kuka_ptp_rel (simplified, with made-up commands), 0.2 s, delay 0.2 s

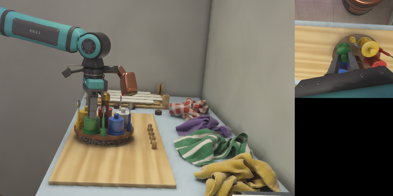R joints 17 1 98 0 81 -37, 638 -174 112, 0 0 -100, -34 94 0, 28. Camera 797 -1296 428, 2 98 -22, 100 0 7

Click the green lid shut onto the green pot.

PTP_REL {A1 0.03, A2 -0.08, A3 -0.91, A4 0.00, A5 0.98, A6 -0.03}
